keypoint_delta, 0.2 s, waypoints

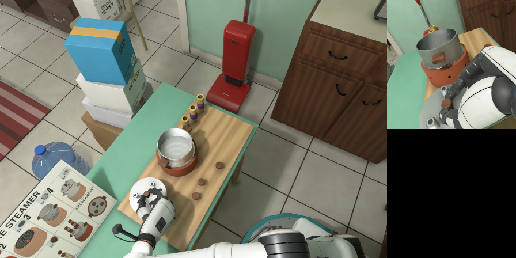R -222 981 283, -46 61 64, 81 0 58, 6, tips 20 47 176, 23 83 178, 9 64 89, -14 61 79, -31 59 72. Camera 1090, -5 87 50, 100 5 0

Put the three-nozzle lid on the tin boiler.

R506449525487500485475500482t503524492i504477491m500500500r500500500l501500500
